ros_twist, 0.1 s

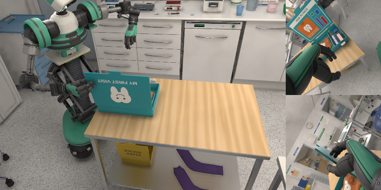R 599 -229 1056, 41 88 23, 91 -42 -3, 28, tips 15 26 124, 23 69 125, 6 69 125, -10 40 66, -21 39 59. L 412 237 1018, -1 0 -100, -46 89 1, 40, tips 15 -19 124, 24 -74 126, 7 -74 125, -10 -40 66, -21 -39 59. Base. Camera 1514 -757 1739, -56 55 -62, 73 68 -6

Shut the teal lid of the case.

right_twist: {linear: {x: -0.040, y: 0.053, z: 0.007}, angular: {x: -0.35, y: -0.10, z: -0.01}}
right_gripper: {position: 0.028}
right_thumb: {thumb_x: 0.000, thumb_y: 0.000, thumb_z: 0.000}
right_index: {index_x: 0.000, index_y: 0.000, index_z: 0.000}
right_middle: {middle_x: 0.000, middle_y: 0.000, middle_z: 0.000}
right_ring: {ring_x: 0.000, ring_y: 0.000, ring_z: 0.000}
right_little: {little_x: 0.000, little_y: 0.000, little_z: 0.000}
left_twist: {linear: {x: 0.000, y: 0.000, z: 0.000}, angular: {x: 0.00, y: 0.00, z: 0.00}}
left_gripper: {position: 0.040}
left_thumb: {thumb_x: 0.000, thumb_y: 0.000, thumb_z: 0.000}
left_index: {index_x: 0.000, index_y: 0.000, index_z: 0.000}
left_middle: {middle_x: 0.000, middle_y: 0.000, middle_z: 0.000}
left_ring: {ring_x: 0.000, ring_y: 0.000, ring_z: 0.000}
left_little: {little_x: 0.000, little_y: 0.000, little_z: 0.000}
cmd_vel: {linear: {x: 0.000, y: 0.000}, angular: {z: 0.00}}
